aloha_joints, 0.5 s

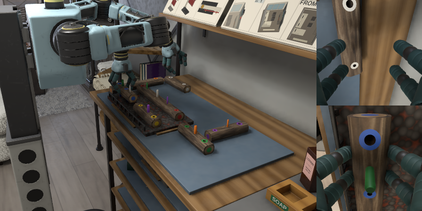R joints 92 -10 -104 92 -89 76 -84, 312 131 82, 1 -1 -100, 100 9 1, 37, tips 18 -26 130, 19 27 131, -19 27 131, -19 -26 131. L joints 99 40 -111 88 -106 60 64, 619 209 121, 43 4 -90, 89 13 44, 56, tips 19 37 131, 19 -36 131, -19 -36 131, -19 36 131. Torso joints 746. Base. Camera -53 -1084 572, 37 83 -41, 92 -40 1
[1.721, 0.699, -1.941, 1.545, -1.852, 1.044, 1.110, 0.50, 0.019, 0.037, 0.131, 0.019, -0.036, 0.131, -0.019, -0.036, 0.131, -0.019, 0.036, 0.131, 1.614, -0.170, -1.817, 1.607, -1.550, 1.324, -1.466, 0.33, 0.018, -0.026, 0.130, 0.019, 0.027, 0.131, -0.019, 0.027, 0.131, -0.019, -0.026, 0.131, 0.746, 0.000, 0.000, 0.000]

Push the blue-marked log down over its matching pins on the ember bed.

[1.721, 0.700, -1.941, 1.544, -1.851, 1.043, 1.108, 0.50, 0.019, 0.037, 0.131, 0.019, -0.036, 0.131, -0.019, -0.036, 0.131, -0.019, 0.036, 0.131, 1.602, -0.178, -1.832, 1.597, -1.560, 1.313, -1.466, 0.19, 0.018, 0.006, 0.115, 0.019, -0.022, 0.100, -0.019, -0.022, 0.100, -0.019, 0.022, 0.101, 0.746, 0.000, 0.000, 0.000]
